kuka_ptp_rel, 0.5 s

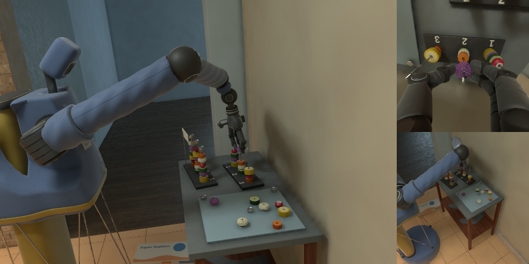R joints 115 6 -115 88 -67 18 73, 833 111 155, 14 1 -99, -15 99 -1, 30, tips 0 -27 176, 15 25 178, -15 26 177. Torso joints 613. Base. Camera 556 -1370 736, 5 95 -31, 99 -8 -9

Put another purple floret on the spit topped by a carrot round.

PTP_REL {A1 -2.96, A2 -0.17, A3 -0.72, A4 0.05, A5 1.09, A6 -2.84, A7 0.28}
GRIP(15.4)
SET_thumb({thumb_x 0.0, thumb_y -6.3, thumb_z 2.8})
SET_index({index_x 0.0, index_y 4.5, index_z 1.8})
SET_middle({middle_x 0.0, middle_y 4.5, middle_z 1.8})
